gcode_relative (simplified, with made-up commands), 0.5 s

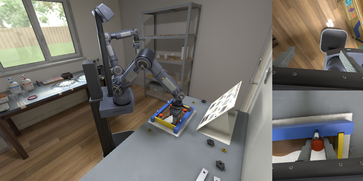R 403 -436 51, 0 0 -100, -81 -59 0, 28. L 311 319 415, 0 0 -100, 0 -100 0, 110. Base. Camera 20 -1053 653, 16 88 -44, 98 -21 -6

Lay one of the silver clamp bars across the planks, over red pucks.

T1 G91 G1 X-0.3 Y-0.1 Z3.2 A0.0 B0.0 C0.0 S43.3
